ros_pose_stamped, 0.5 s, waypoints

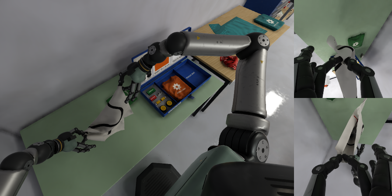R 568 -98 544, 33 59 -74, -94 12 -33, 0, tips 0 -9 145, 23 78 145, 0 3 148, -23 77 145. L 577 180 332, 19 -55 -81, 94 -13 31, 0, tips 0 10 145, 23 -78 145, 0 -7 146, -23 -78 145. Base. Camera 216 70 1053, 38 -36 -85, -66 -75 3
right_pose: {position: {x: 0.5681, y: -0.0982, z: 0.5445}, orientation: {x: -0.657, y: 0.661, z: 0.098, w: 0.349}}
right_gripper: {position: 0.0000}
right_thumb: {thumb_x: 0.0000, thumb_y: -0.0089, thumb_z: 0.1449}
right_index: {index_x: 0.0230, index_y: 0.0779, index_z: 0.1447}
right_middle: {middle_x: 0.0000, middle_y: 0.0031, middle_z: 0.1478}
right_ring: {ring_x: -0.0230, ring_y: 0.0771, ring_z: 0.1449}
left_pose: {position: {x: 0.5774, y: 0.1798, z: 0.3324}, orientation: {x: 0.745, y: 0.593, z: -0.100, w: 0.289}}
left_gripper: {position: 0.0000}
left_thumb: {thumb_x: 0.0000, thumb_y: 0.0096, thumb_z: 0.1446}
left_index: {index_x: 0.0230, index_y: -0.0780, index_z: 0.1451}
left_middle: {middle_x: 0.0000, middle_y: -0.0071, middle_z: 0.1459}
left_ring: {ring_x: -0.0230, ring_y: -0.0779, ring_z: 0.1448}
base: {forward: 0.0000, left: 0.0000, turn_left: 0.000}

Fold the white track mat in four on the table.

right_pose: {position: {x: 0.5574, y: -0.0840, z: 0.5987}, orientation: {x: -0.666, y: 0.664, z: 0.050, w: 0.335}}
right_thumb: {thumb_x: 0.0000, thumb_y: 0.0074, thumb_z: 0.1369}
right_index: {index_x: 0.0230, index_y: 0.0782, index_z: 0.1447}
right_middle: {middle_x: 0.0000, middle_y: -0.0234, middle_z: 0.1318}
right_ring: {ring_x: -0.0230, ring_y: 0.0772, ring_z: 0.1449}
left_pose: {position: {x: 0.5705, y: 0.1307, z: 0.2877}, orientation: {x: 0.689, y: 0.629, z: -0.194, w: 0.302}}
left_thumb: {thumb_x: 0.0000, thumb_y: 0.0026, thumb_z: 0.1416}
left_index: {index_x: 0.0230, index_y: -0.0778, index_z: 0.1452}
left_middle: {middle_x: 0.0000, middle_y: 0.0029, middle_z: 0.1418}
left_ring: {ring_x: -0.0230, ring_y: -0.0780, ring_z: 0.1447}
